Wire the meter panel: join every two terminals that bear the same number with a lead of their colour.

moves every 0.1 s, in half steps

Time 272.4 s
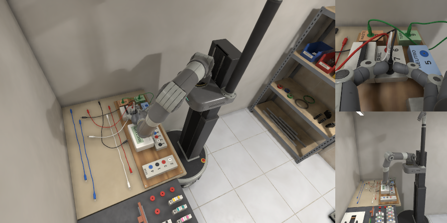C550 R475754458469544584594501534007t500483658i530623658m500513660r470626656e521631379

Rm500504500r500499501
Rt500495500m500499501
hold
R496496499497500495500t500496502
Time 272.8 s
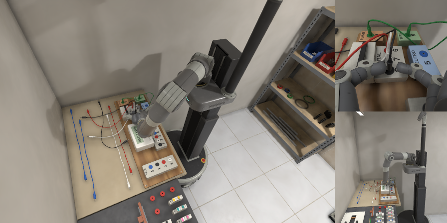C550 R475754458469544584594501534018t500479656i530623658m500520660r470625657e522631379

R495490503494500487500
R495486507491500480500t500496503
R496486512491502478500
R499488508492502483500
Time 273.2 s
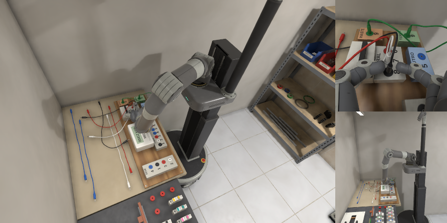C550 R474752460475552582593491535020t500476658i530623658m500519660r470625657e516622385

Rt500502500
Rt500503499
R500500500t500503499
hold
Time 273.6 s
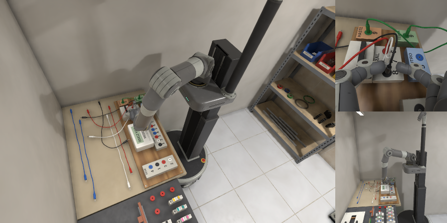C550 R474751460477554581593488534018t500477658i530623658m500519660r470625657e514619387

Rt500505500i500502498m500495500
hold
Rt500504500i500502498m500495500
Rt500504500m500495500
